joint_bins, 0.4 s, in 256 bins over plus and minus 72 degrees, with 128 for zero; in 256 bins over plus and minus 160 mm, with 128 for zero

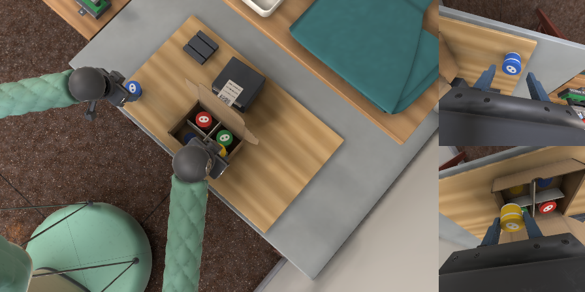R joints -6 26 -8 126 14 -94 32, 577 -322 122, 38 -8 -92, 21 98 0, 47. L joints 19 22 -49 114 15 -92 42, 617 4 89, 34 -8 -94, 21 98 -1, 66. Torso joints 872. Base. Camera 393 -439 1314, 17 10 -98, 49 -87 0

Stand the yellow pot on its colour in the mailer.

128 126 125 128 125 127 130 101 128 128 128 128 128 128 128 152 128 128 128 128
